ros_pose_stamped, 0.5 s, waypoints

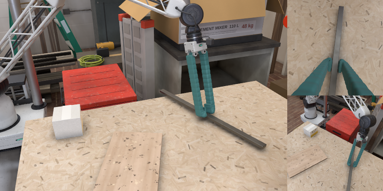R 564 956 759, 28 9 -96, 32 -95 0, 24. Camera 1480 416 1384, -85 24 -47, 29 96 -3
pose: {position: {x: 0.5640, y: 0.9564, z: 0.7587}, orientation: {x: -0.976, y: -0.162, z: -0.145, w: 0.022}}
gripper: {position: 0.0240}

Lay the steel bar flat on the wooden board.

pose: {position: {x: 0.6006, y: 0.8868, z: 0.8193}, orientation: {x: -0.977, y: -0.151, z: -0.146, w: 0.022}}
gripper: {position: 0.0000}
